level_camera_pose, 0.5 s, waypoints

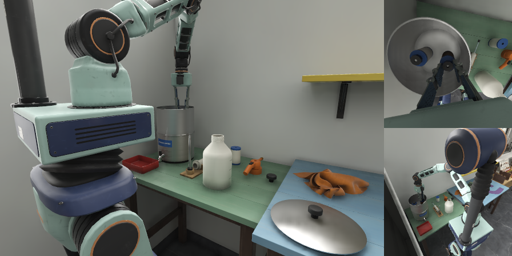R -52 118 1053, 0 100 1, 99 0 -16, 30. Base. Camera 388, 0 20 98, 100 1 0
R487530513500600501599500484030 B500500500

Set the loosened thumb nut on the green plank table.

R487529513500600500598500483038
